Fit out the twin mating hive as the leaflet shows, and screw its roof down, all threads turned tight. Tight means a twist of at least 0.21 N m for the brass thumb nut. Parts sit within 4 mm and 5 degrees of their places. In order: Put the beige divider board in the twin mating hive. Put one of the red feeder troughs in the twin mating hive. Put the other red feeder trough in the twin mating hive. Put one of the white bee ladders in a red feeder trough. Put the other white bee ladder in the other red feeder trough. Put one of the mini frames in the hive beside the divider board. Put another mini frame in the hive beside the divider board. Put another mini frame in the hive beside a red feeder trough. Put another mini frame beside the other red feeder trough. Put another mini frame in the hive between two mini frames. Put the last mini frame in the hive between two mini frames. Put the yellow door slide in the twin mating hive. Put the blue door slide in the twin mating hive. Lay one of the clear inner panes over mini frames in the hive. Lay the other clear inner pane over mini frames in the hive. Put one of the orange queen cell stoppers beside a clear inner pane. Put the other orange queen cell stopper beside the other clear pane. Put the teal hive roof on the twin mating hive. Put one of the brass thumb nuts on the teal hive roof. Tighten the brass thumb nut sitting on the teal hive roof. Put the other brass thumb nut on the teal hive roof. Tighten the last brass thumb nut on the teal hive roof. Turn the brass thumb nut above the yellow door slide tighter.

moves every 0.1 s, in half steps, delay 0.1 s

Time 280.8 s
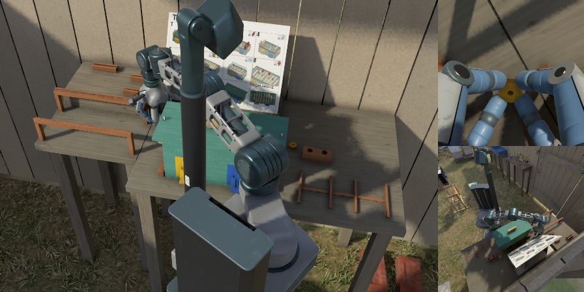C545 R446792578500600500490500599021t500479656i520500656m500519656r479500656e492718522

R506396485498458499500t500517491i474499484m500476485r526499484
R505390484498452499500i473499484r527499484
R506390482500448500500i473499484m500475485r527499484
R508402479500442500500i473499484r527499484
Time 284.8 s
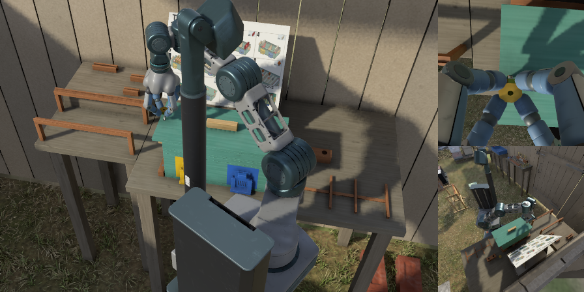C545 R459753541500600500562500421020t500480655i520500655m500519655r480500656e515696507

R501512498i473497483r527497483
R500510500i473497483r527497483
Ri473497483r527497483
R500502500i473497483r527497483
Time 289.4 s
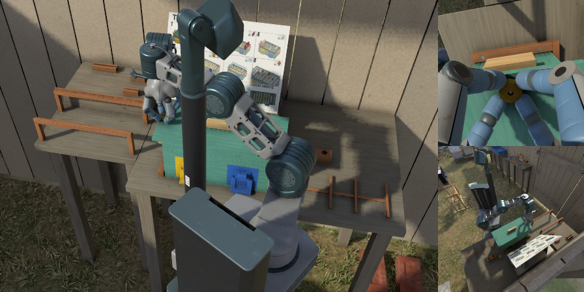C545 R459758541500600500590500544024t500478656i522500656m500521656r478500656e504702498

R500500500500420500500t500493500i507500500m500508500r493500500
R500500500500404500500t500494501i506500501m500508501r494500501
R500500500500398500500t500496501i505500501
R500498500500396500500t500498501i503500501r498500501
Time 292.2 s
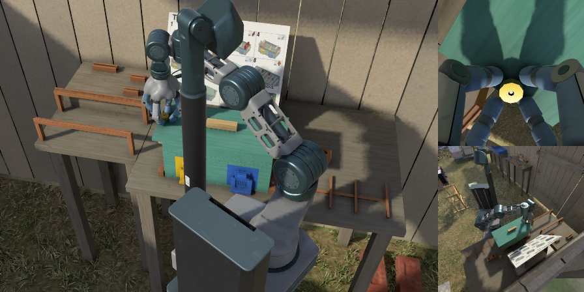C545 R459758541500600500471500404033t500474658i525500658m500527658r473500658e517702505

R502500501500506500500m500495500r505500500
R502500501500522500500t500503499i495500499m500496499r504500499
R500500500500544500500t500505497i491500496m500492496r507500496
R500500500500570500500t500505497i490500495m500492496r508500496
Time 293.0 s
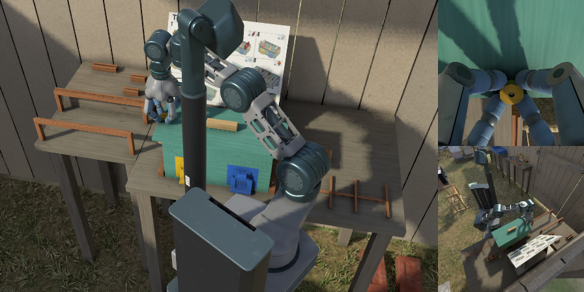C545 R459758541500600499412500452023t500480657i521500657m500522657r479500657e518701503

R498498499500602500500i484500492m500486493r513500493
R499498502500602500500t500510496i482500491m500484492r516500492
R499498502501602498500t500511495i480500490m500482491r518500491
R497498500500596500500
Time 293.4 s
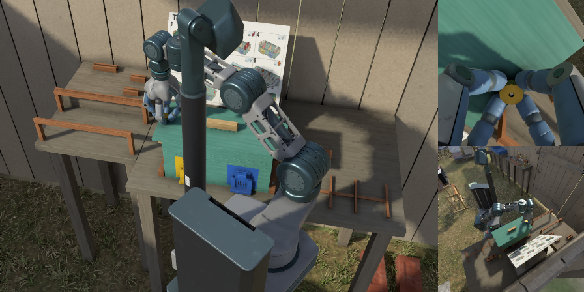C545 R459759541500600500403500526022t500480656i520500657m500521656r480500656e518699500

R497498500502588501500
R499498502502586501500i481500490m500484492r517500491
R499498502500592500500t500510495r517500492
R499498502500600500500
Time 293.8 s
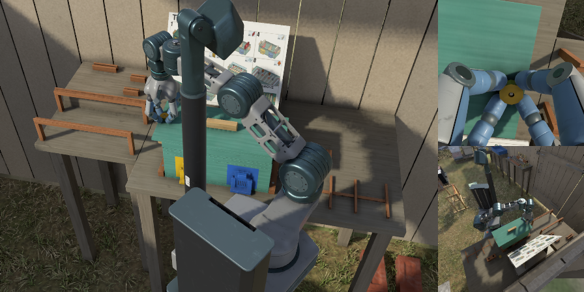C545 R459759541500600499441501581021t500480656i520500657m500521656r479500656e516702498

R499498502502602501500
R499498502503602500500i482500491m500485493r516500492
R499498502501602498500
R499498502500604500500t500509496
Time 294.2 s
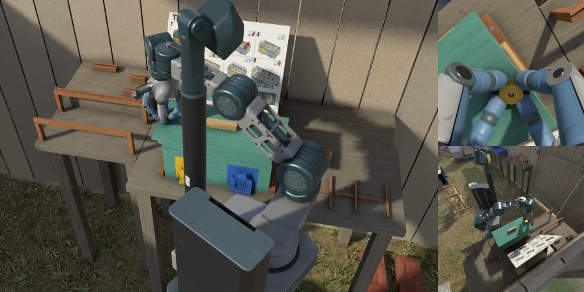C545 R459759541500600500512500599022t500480656i520500657m500521656r479500656e512703497

R499498502502604501500
R499498502501602498500
R500498503501602498500
R502498501500596500500
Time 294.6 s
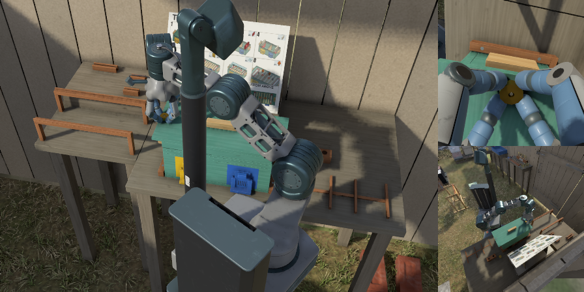C545 R459759541500600500577500563022t500480656i520500657m500521656r479500657e508702497

R502498501500582500500i484500492m500485493r515500493
R500498500500560500500
R500498500501530498500t500506497i486500493m500488494r512500494
Rt500505498i488500494m500490495r510500495
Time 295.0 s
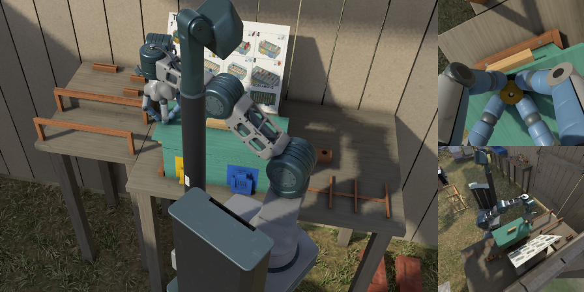C545 R459759541499600500599501515022t500480656i520500657m500521657r479500657e504703498

Ri489500495m500491496
Ri487500494m500489495r511500495
Rt500505498i489500495m500491496r510500496
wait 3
R502498501500498500500t500503499i494500498m500495498r505500498
R502498501500490500500t500501500i499500500m500499500r501500500
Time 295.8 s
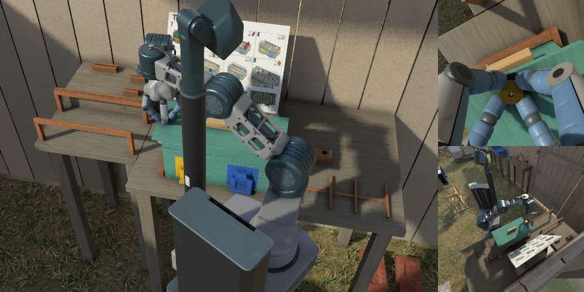C545 R459758541500600500599500514023t500480657i520500657m500521657r479500657e503702498

R502498501500468500500t500498500i502500500m500502500r498500500
R503498500500444500500t500496500i504500500m500504500r496500500
R501498498500416500500
R501498498500398500500m500501500
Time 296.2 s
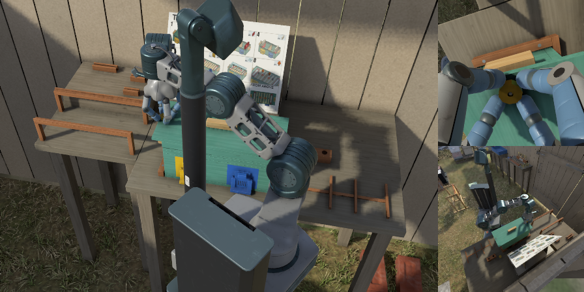C545 R459758541500600500593500536028t500477657i522500657m500524657r476500657e505702497

R500500500500390500500t500498500i502500500m500501500
R500500500499388502500i502500500r499500500
R500500500499388502500m500501500
R500498500500388500500t500499500r499500500
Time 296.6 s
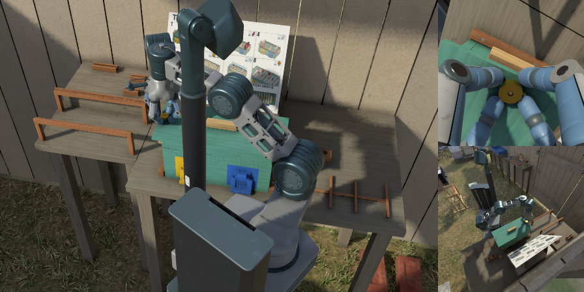C545 R459758541500600500540500592032t500474657i525500657m500526657r474500657e510702497

R500498500500388500500i501500500m500501500
R500498500499390502500
R502500501499390502500
R500498500500388500500
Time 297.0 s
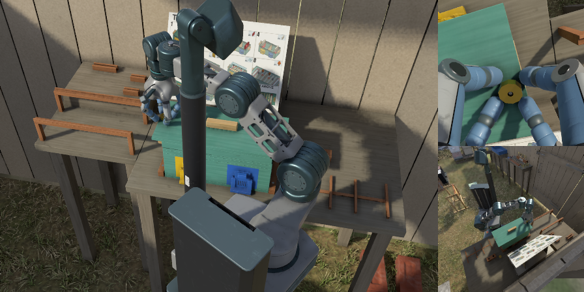C545 R459758541500600500459500591034t500473657i527500657m500527657r473500657e515701497

R500498500500388500500
R498498499500388500500
R502498501500390500500
R502502501500388500500
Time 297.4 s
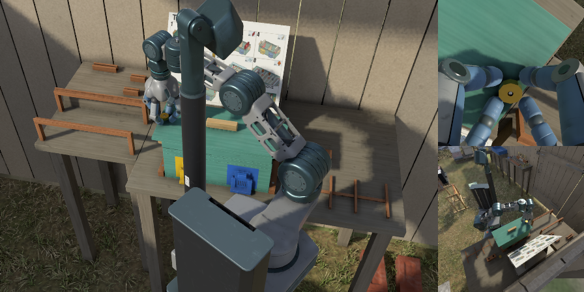C545 R459758541500600500405500531034t500473657i527500657m500527657r473500657e517701499

R500502500500388500500
R498500499500388500500
R500500500500390500500
R500500500498392499500
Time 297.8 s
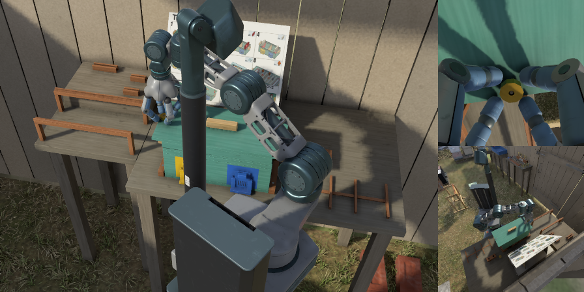C545 R459758541500600501413500451034t500473657i527500657m500527657r473500657e518703503

R500500500498406499500
R500500497500428500500
R501500498500460500500
hold
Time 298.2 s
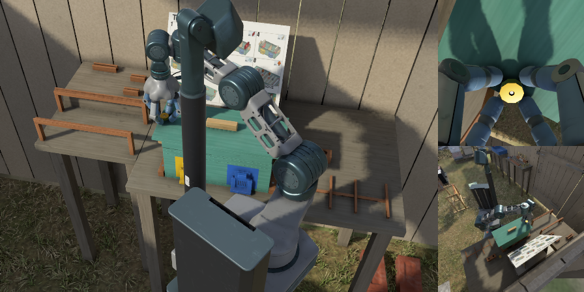C545 R459758541500600500464500407034t500473657i527500657m500527657r473500657e517702506

hold
hold
hold
Rt500504500i495500500m500496500r505500500
hold
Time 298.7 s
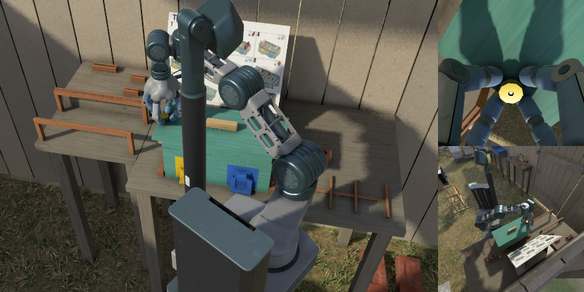C545 R459758541500600500469500405034t500473657i527500657m500527657r473500657e517702506

R500500500500502500500t500504500i495500500m500496500
R500500500500508500500t500501500i499500500m500499500r501500500
R500500500500526500500t500504498i493500497m500493497r507500497
R500500500500546500500t500509495i485500492m500486493r515500492
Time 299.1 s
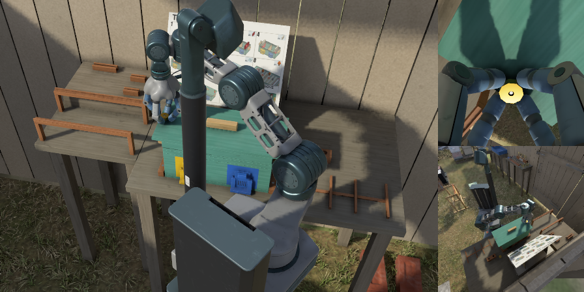C545 R459758541500600500467500406026t500478657i523500658m500523657r477500657e517702506

R500500500500576500500t500509496i484500492m500485493r516500492
R500498500500598500500t500509496i484500492m500485492r516500492
R500498500502610501500t500512494i479500488m500480489r520500489
R500498500502612501500t500514493i476500486m500477487r523500487
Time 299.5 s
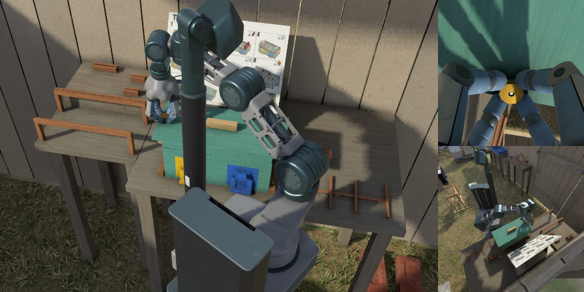C545 R459758541501600500425500434022t500480656i521500656m500521656r480500656e517702504

R500498500500610500500t500515492i475500485m500476486r524500486
R500498500500610500500
R500496500500608500500i475500485
R500496500500608500500i474500485m500475486r525500485
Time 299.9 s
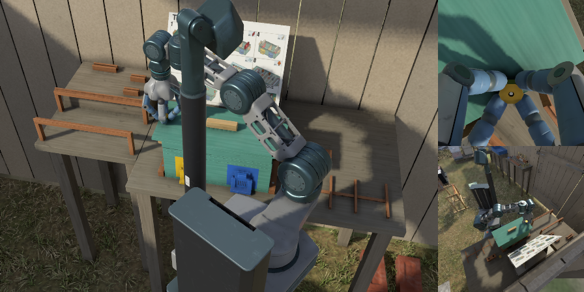C545 R459759541500600500401500511021t500480655i520500656m500520656r480500656e518701501

R500498500500608500500
R500496500502610501500
R500496500502610501500
R500498500500610500500
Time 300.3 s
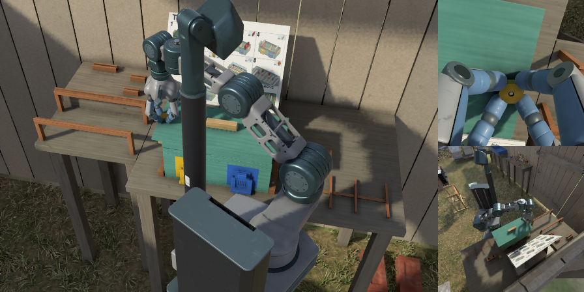C545 R459758541500600500439500579021t500480655i520500656m500520656r480500656e516702498

R500496500500610500500
R500496500500610500500
R500496500501612498500
R500496500501612498500
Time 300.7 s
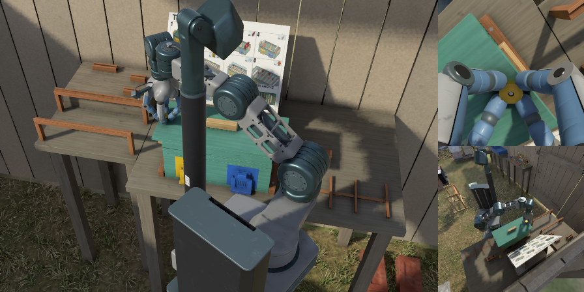C545 R459759541500600499516501599021t500480655i520500656m500520656r480500656e512703497

R500496500501610498500
R500496500500608500500
R500496500500594500500
R500496500501576498500
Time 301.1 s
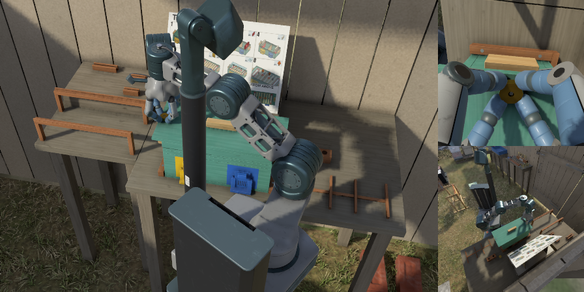C545 R459759541500600499583500555021t500480655i520500656m500520656r480500656e507702497

R500496500501544498500
hold
hold
Rt500512494i480500489m500480489r520500489
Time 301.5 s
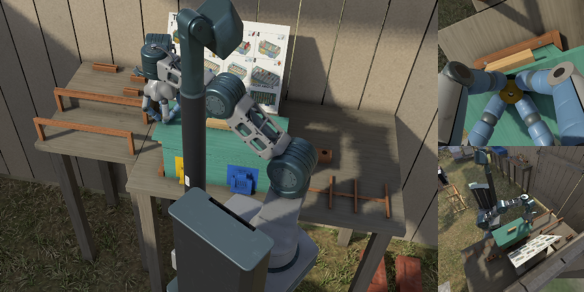C545 R459759541500600500598500522021t500480655i520500656m500520656r480500656e505702497

R500496500500492500500t500504498i492500496m500492496r508500496
R502496501500468500500t500499500i501500500m500501500r499500500
R500496500500440500500t500497500i503500500m500503500r497500500
R500498500500414500500t500495500i505500500m500504500r496500500
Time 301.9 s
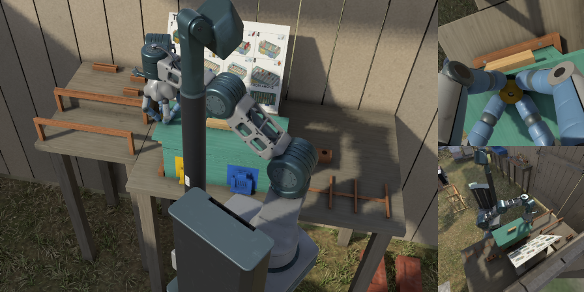C545 R459758541500600500595500531023t500479656i521500656m500522656r478500656e505702497

R503500500500398500500t500493501i507500500m500507500r494500500
R503500500499390502500i506500501m500506501r494500500
R501498498499388502500t500496501i504500501r495500501
R500500500499388502500m500502501
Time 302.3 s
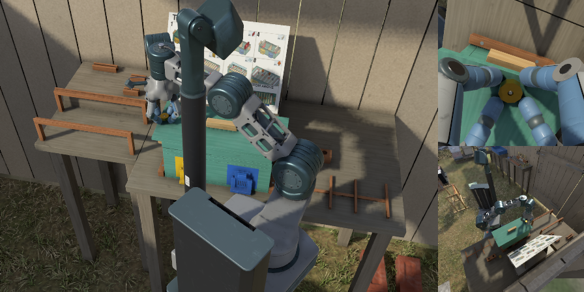C545 R459758541501600500551500586036t500472656i528500657m500528656r472500657e510701497

R500500500500388500500i502500501
R500500500500388500500
R500498500499390502500i501500500m500501500
R500498500499390502500t500499501
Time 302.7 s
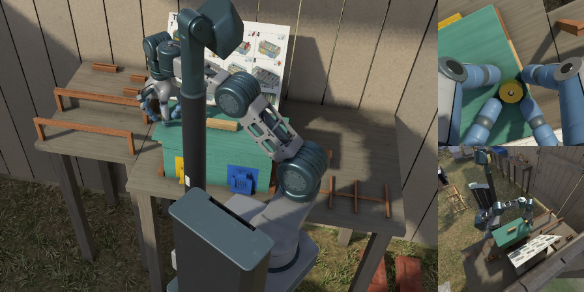C545 R459758541501600500471500596040t500471657i530500658m500530657r470500657e514701497

R502498501500388500500e508508503
R500498500500388500500
R498500499500388500500
R502500501500388500500
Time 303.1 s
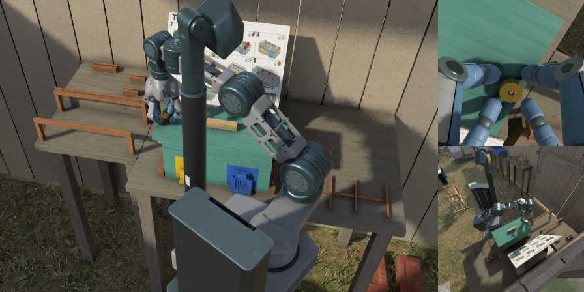C545 R459758541500600500410500543042t500470658i530500657m500530657r470500657e517701498

R502500501500390500500
R500500500500390500500
R498500499500388500500
R500500500500388500500
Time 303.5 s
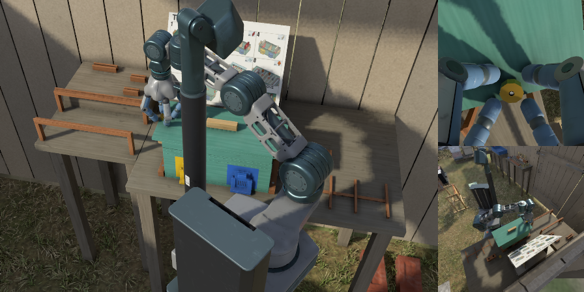C545 R459758541500600500407500463042t500470658i530500657m500530657r470500657e518702502

R500500500498392499500
R500500500498408499500
R501500498500428500500
R501500498500460500500
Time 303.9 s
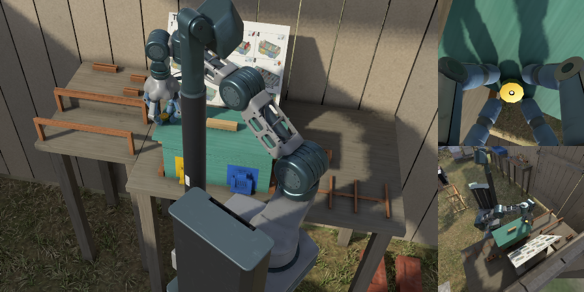C545 R459758541500600500460500408042t500470658i530500657m500530657r470500657e517702505

R502500501500486500500
hold
hold
R501500498t500506500i495500500m500494500r505500500
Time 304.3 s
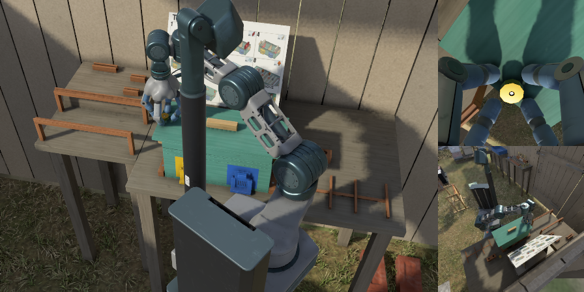C545 R459758541500600500478500403042t500470658i530500657m500530657r470500657e517702506

R500500497500502500500m500490500
R498500499500504500500t500506499i495500500m500495500r505500500
R500500500500508500500t500506500i495500500m500495500r505500500
R500500500500524500500t500504500i495500500r505500500
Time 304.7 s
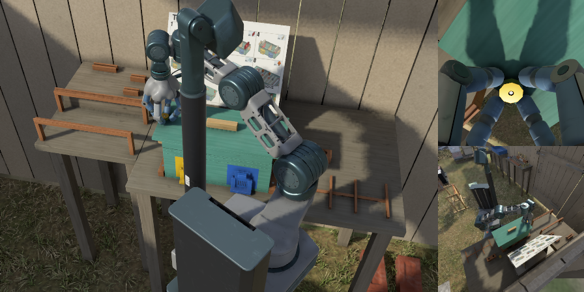C545 R459758541500600500476500403028t500476657i525500657m500523657r475500657e517702506

R500498500500546500500t500502499i496500499m500496499r504500499
R501498498500572500500t500507496i489500495m500488494r511500495
R500500500500594500500t500511494i483500491m500482491r517500491
R500500500500602500500t500509495i485500492m500484492r515500492
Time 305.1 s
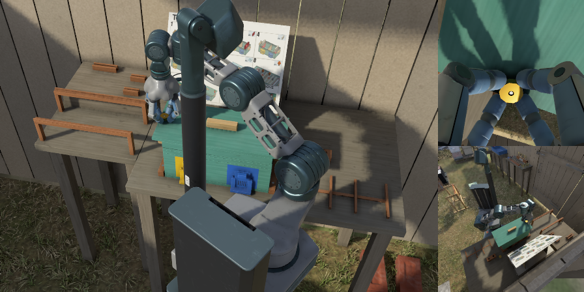C545 R459758541500600500439500421022t500480657i521500657m500521657r479500657e517702505

R500498500502602501500t500509496i485500492m500483492r515500492
R500498500502602501500t500510495i483500491m500481490r517500491
R500498500500602500500t500512494i481500490m500480489r518500490
R500498500500602500500
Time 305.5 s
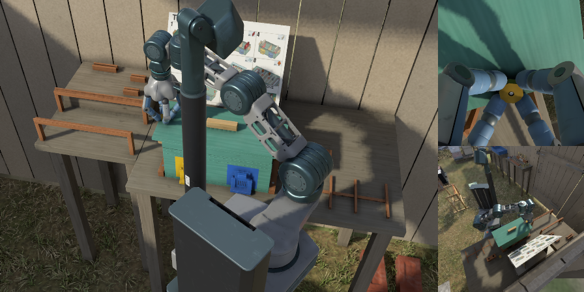C545 R459758541500600500401500485021t500480656i521500656m500520657r480500656e518702501

R500498500500602500500i480500490m500479489r519500490e498508496
R500496500500602500500i480500489
R500498500500602500500
R500498500500604500500
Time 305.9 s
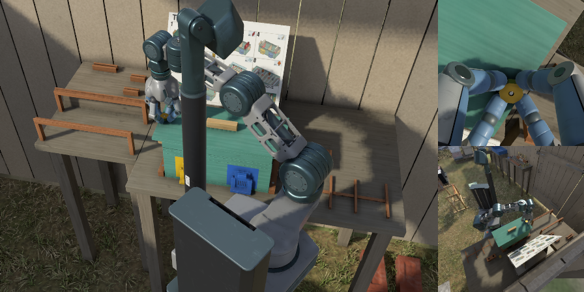C545 R459758541500600500418500557021t500480656i521500656m500520656r480500656e517702500

R500496500500604500500
R500496500500602500500
R500498500502602501500
R500498500503602500500
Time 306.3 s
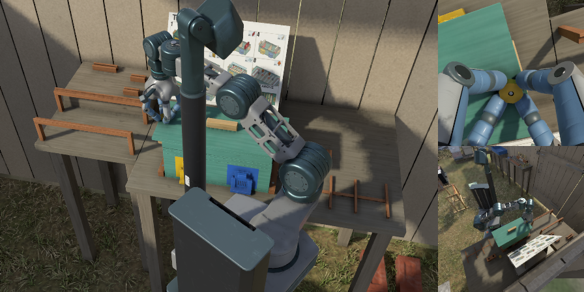C545 R459759541500600499481501598021t500480656i521500656m500520656r480500656e515703498

R500496500501602498500
R500496500500602500500
R500496500500602500500
R500498500500602500500
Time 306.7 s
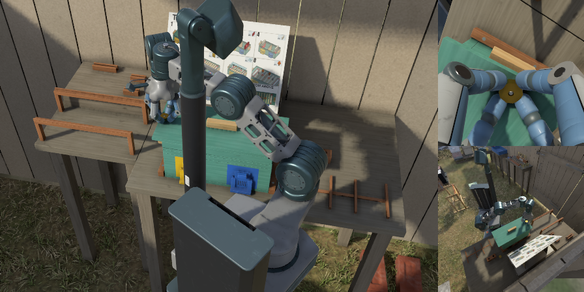C545 R459758541500600500554500584021t500480656i521500656m500520656r479500656e511702497

R500498500501600498500
R500496500501588498500
R500496500500570500500
R500496500500540500500
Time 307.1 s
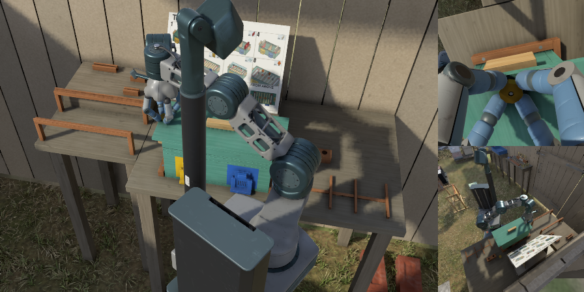C545 R459759541500600500595500531021t500480656i521500656m500520657r479500656e506702497

hold
hold
R500496500500496500500t500509496i485500492m500484491r515500492
R500496500500490500500t500503499i495500498m500494498r505500498
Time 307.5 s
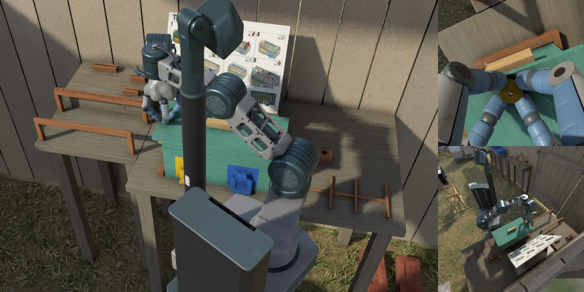C545 R459759541500600500598500520021t500480656i521500656m500520657r479500656e505702497

R500496500500468500500t500499500i501500500m500501500r499500500
R500498500500444500500t500497500i503500500m500503500r497500500
R500498500500420500500t500495500i505500500m500505500r496500500
R503500500500404500500t500493500i506500500m500507500r494500500
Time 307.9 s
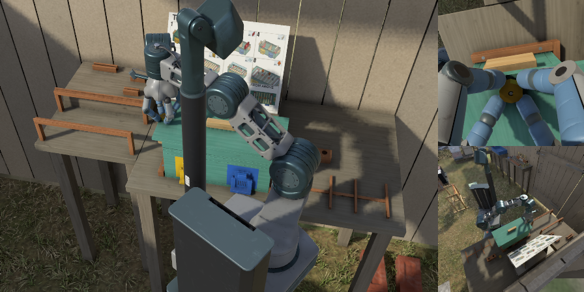C545 R459758541500600500588500548027t500478656i523500656m500523657r477500657e506702497

R503500500499398502500t500495501i505500501
R501500498499398502500t500497501
R500500500500400500500m500501500
R500500500500400500500t500499500
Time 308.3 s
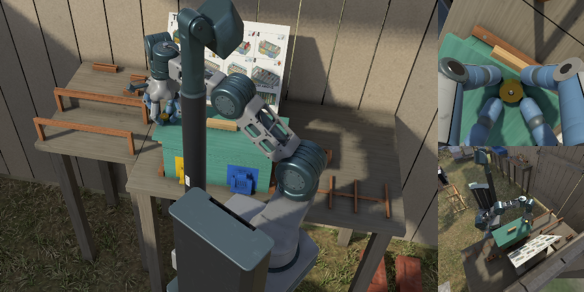C545 R459758541500600500531500595039t500471657i528500657m500529657r471500657e511702497

R500498500499398502500i501500500
R502498501499398502500
R502498501500400500500
R500498500500404500500e518500516
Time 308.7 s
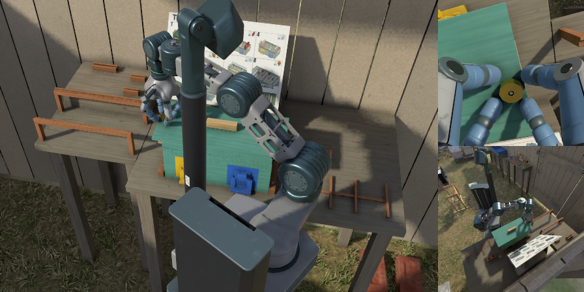C545 R459758541500600500458500591039t500471657i529500657m500529657r471500657e515701497

R498498499499402502500
R503498502500400500500
R502502501500400500500
R498504499500398500500
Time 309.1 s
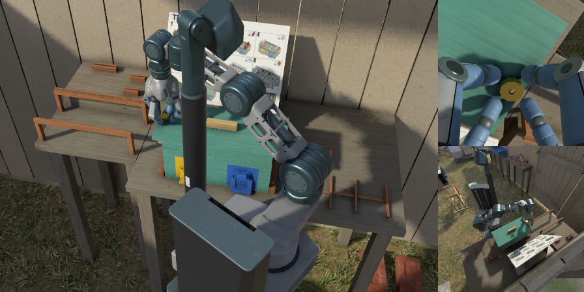C545 R459758541500600501408500539039t500471657i529500657m500529657r471500657e518703500

R498500499500398500500
R500500500498398499500
R500500500498400499500e498490506
R500502500500400500500
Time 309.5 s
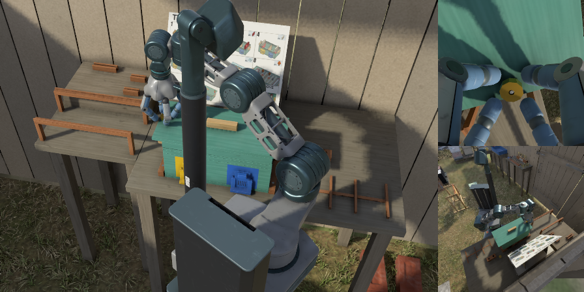C545 R459758541500600500406500465039t500471657i529500657m500529657r471500657e518702504

R501498498500398500500
R502500501500400500500
R500502500498412499500
R501500498500428500500
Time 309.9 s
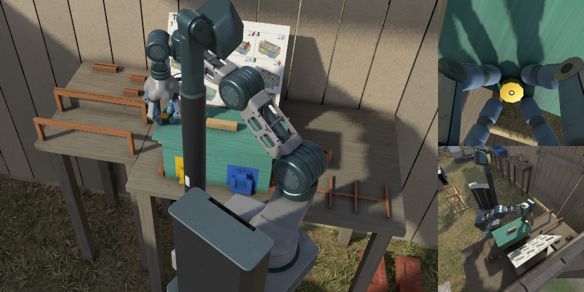C545 R459758541500600500455500411039t500471657i529500657m500529657r471500657e517702506

R500498500500456500500
hold
hold
R501500498
